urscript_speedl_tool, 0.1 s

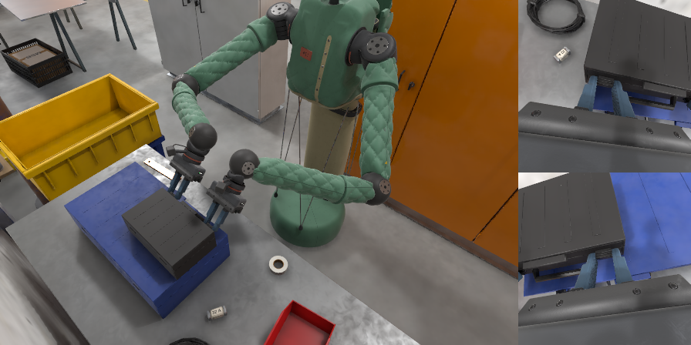R -276 829 698, -47 71 -52, -74 0 68, 26. L -144 829 575, -48 70 -52, -74 0 68, 26. Camera 1021, 0 72 69, 100 0 0

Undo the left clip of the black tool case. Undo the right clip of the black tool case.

speedl(in_tool([0.000, 0.001, 0.000, 0.00, 0.00, 0.00]), a=5) # right
rq_move(208) # right
speedl(in_tool([-0.019, 0.002, -0.003, 0.00, 0.18, 0.00]), a=5) # left
rq_move(208) # left
